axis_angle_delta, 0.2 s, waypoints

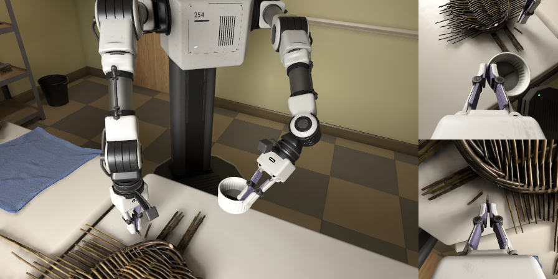R 638 -391 31, 0 0 -100, 40 -92 0, 4. L 715 -127 117, 17 -72 -67, -97 -22 0, 7. Camera 1154 -412 628, -77 31 -56, 35 94 4

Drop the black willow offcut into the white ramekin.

right position: 1.3 10.0 8.8; rotation: 0.17 -0.08 0.98 11.5; gripper: 0.0
left position: 0.0 0.0 0.1; rotation: -0.02 0.92 0.40 0.1; gripper: 0.0
